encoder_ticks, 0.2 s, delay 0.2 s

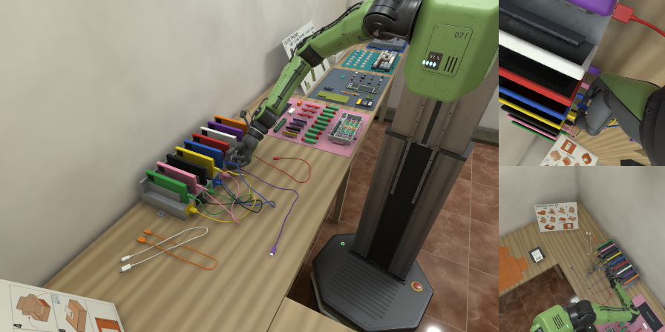R joints -36 53 87 -1 -126, 381 -505 92, 100 -5 -2, -2 -3 -100, 2, tips 19 35 106, 18 58 108, 6 45 62, -10 44 55. Torso joints 824. Base. Camera 978 150 789, -58 -52 -63, -66 75 -2
1641,2655,3042,2031,613,2,19,35,106,18,58,108,6,45,62,-10,44,55,824,0,0,2048

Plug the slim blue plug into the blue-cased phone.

1635,2663,3034,2048,617,0,20,39,105,19,54,106,6,45,62,-10,44,55,824,0,0,2048
